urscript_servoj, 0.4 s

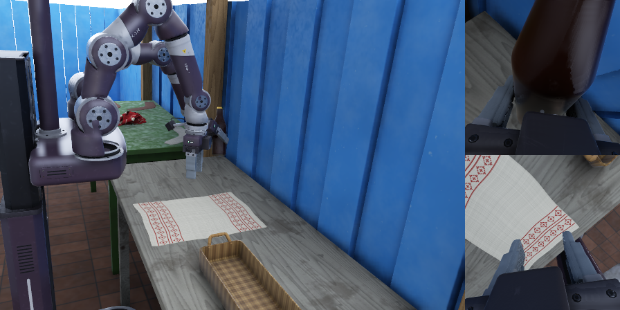R joints -1 11 20 127 0 22 37, 339 -184 225, 0 0 -100, -59 -81 0, 55. L joints 12 43 31 80 1 -21 23, 628 314 154, 71 16 -69, 47 -83 29, 68. Torso joints 772. Base. Camera -14 -1205 653, 40 86 -32, 91 -40 7
servoj([-0.0158, 0.1994, 0.3550, 2.2085, -0.0078, 0.3799, 0.6505]) # right
rq_move(107) # right
servoj([0.2141, 0.7556, 0.5453, 1.4025, 0.0198, -0.3750, 0.4009]) # left
rq_move(70) # left
set_torso([0.772])
set_base([0.000, 0.000, 0.0000])

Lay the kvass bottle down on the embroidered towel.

servoj([-0.0940, 0.1892, 0.4298, 2.2284, 0.0038, 0.2824, 1.2833]) # right
rq_move(148) # right
servoj([0.0551, 0.6773, 0.4500, 1.5406, 0.1958, -0.0509, 0.6808]) # left
rq_move(98) # left
set_torso([0.774])
